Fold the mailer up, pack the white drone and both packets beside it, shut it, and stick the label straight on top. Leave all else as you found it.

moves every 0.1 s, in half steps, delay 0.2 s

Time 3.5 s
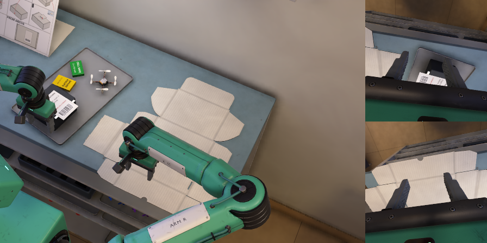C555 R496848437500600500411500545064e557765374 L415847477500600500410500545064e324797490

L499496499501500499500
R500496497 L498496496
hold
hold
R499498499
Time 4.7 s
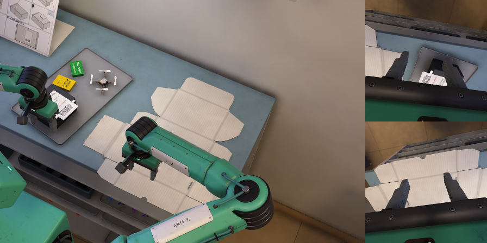C555 R500847436501600500411501545064e563765373 L419847477501600500411501545064e329797489

B520444496
B518449497
B515459498
B511471498
B506485499
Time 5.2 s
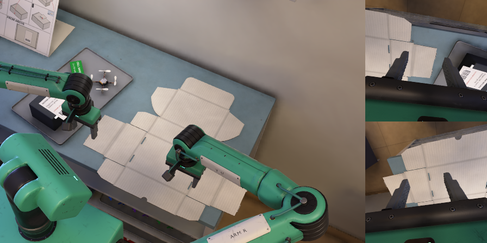C555 R532848431500600500411500546064e592765367 L452847473500600500411500546064e360797486

hold
L492498500
hold
hold
hold
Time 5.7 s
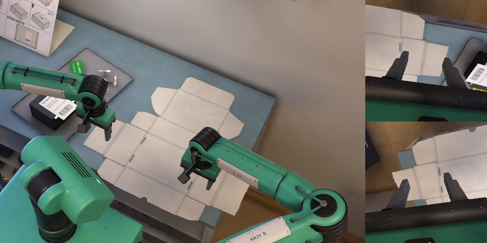C555 R540848430500600500411500546064e600765366 L460847472501600500411501546064e368797485

hold
hold
hold
E504500
E524501
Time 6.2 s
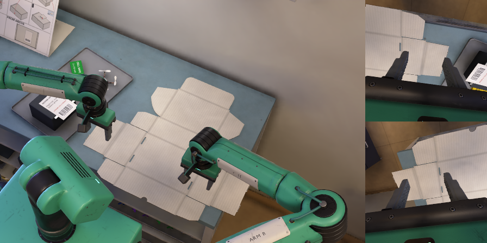C555 R540848430500600500411500546064e601765366 L460847472501600500411500546064e369796486

E556502
E588503
E606504
E604504
E581503
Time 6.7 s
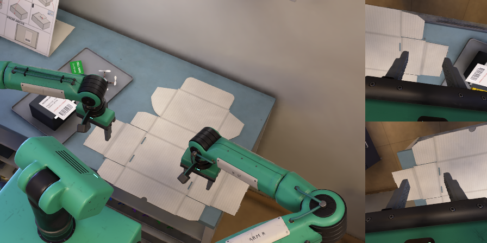C555 R540848430500600500411500546064e601765366 L460846472501600500411501546064e369796486

hold
hold
hold
hold
hold
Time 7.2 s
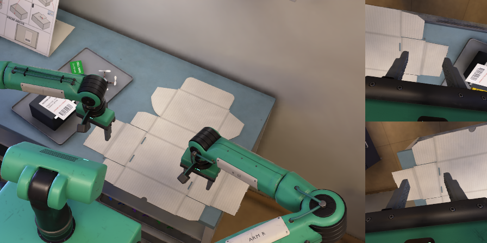C555 R540848430500600500411500546064e601765366 L460846472501600500411501546064e369796486

hold
hold
R500518485501500504500 L504518482499500498500
R501542473504500505500 L508540467496500495500
R502568462504498507500 L512566453496498493500
R502582460505498509500 L513580449495498491500
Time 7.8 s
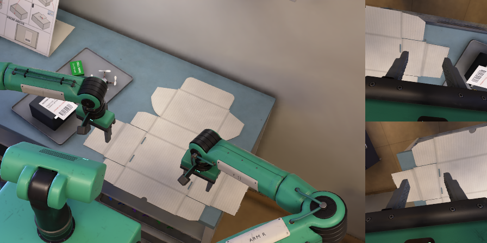C555 R540850429499600501411498546064e601766365 L460849470502600500411502546064e369797486

R501576466e514544484 L511578458496500493500
R500558477503500503500e507528494 L507560471
R497532490 L502532485499500498500
L498510494
hold
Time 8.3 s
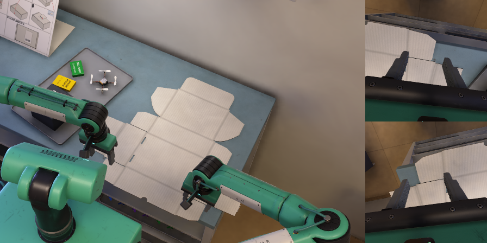C555 R540868421493600504411493545064e605777360 L463867460506600497411507545064e370808485

hold
R505532509500498500500 L506534509
R512566520 L513568517500498500500e514528498
R509584516499498502500 L512584513e514536496
R500576508 L507576504e511534495
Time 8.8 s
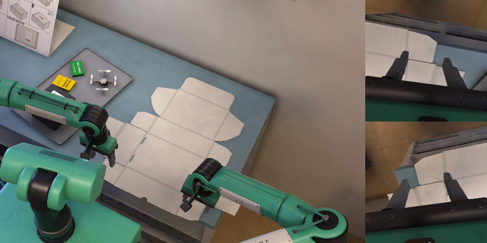C555 R541873422493600504411492545064e605778361 L464872461507600497411508545064e370810485

R494560500 L502560493
R494540500 L502540493
R496520499 L501520496
hold
hold
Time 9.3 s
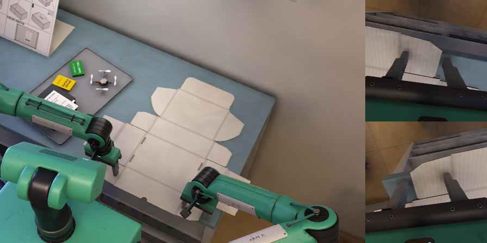C555 R541888424493600503411492544065e604788367 L466887463507600497411507544064e373818484

R488506503 L509504495
R481500507 L516500491
R481494507 L518494491
R488486503 L509486494
R490472501 L507472494
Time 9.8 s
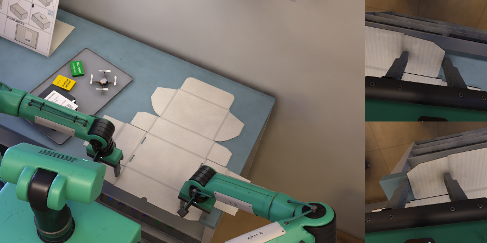C555 R540888425494600502411494544065e603788370 L468887462505600497410506544065e375818484

R488462501 L508462492
R485458504 L514460490
R483462507e494478508 L514462490
R494472502 L503472495
R511488493 L488488503
